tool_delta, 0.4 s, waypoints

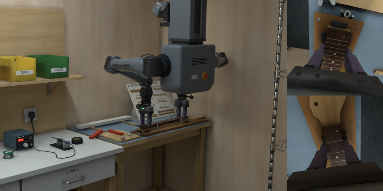R 280 625 2924, 0 100 0, 70 0 -71, 44. L 23 625 2670, 1 100 0, -70 1 71, 54. Base. Camera 1588, 0 16 99, 100 -1 0

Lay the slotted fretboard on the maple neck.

R500500509500500500490 L500500509500500500490 B500500500
